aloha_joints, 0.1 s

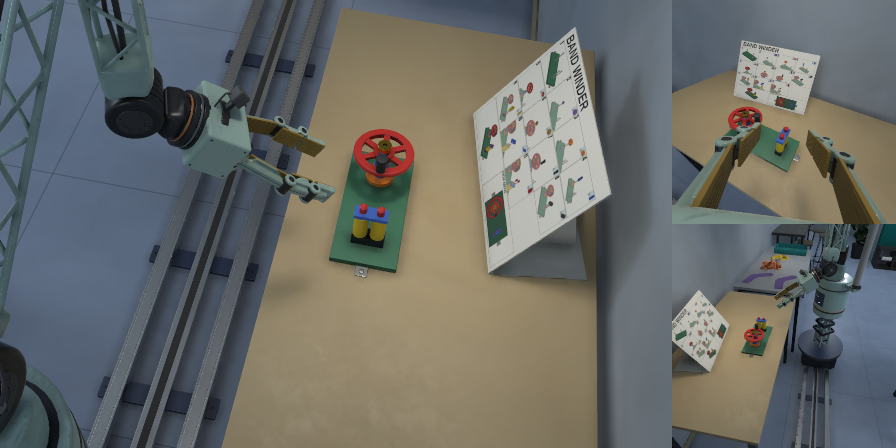R joints -42 33 144 -120 53 -3, 640 233 240, 78 -23 -58, -28 -96 0, 89. Torso joints 157. Base. Camera 194 -571 1331, 31 50 -80, 89 -45 7
[-0.734, 0.584, 2.506, -2.088, 0.931, -0.054, 0.51, 0.157, 0.000, 0.000, 0.000]

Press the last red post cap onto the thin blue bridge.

done
